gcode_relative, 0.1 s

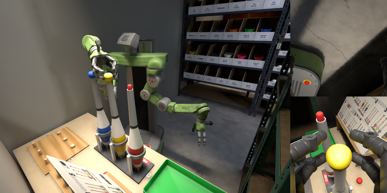R 580 110 1144, 58 69 -43, 76 -65 0, 30, tips 18 -23 147, 18 23 147, -18 25 147, -18 -24 147. L 187 561 532, 0 0 -100, 94 33 0, 126, tips 18 74 147, 18 -74 147, -18 -74 147, -18 74 147. Base. Camera 1125 483 1341, -84 -31 -45, -32 95 -5

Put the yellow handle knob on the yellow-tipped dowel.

T1 G91 G1 X-0.1 Y0.3 Z-3.3 A0.0 B0.0 C0.0 S31.1
T1 M100 (thumb) 0.0 -1.4 0.0
T1 M100 (index) 0.0 1.4 0.0
